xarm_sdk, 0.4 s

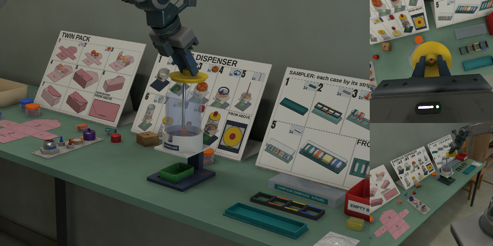R 679 -44 307, 53 17 -83, 30 -95 0, 27. Camera -6 -1369 623, 44 85 -29, 89 -45 3
arm.set_servo_cartesian([679.2, -44.1, 306.7, -179.9, -33.5, 17.4])
arm.set_gripper_position(209)

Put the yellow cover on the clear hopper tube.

arm.set_servo_cartesian([686.9, -7.0, 301.9, -180.2, -33.5, 17.5])
arm.set_gripper_position(132)
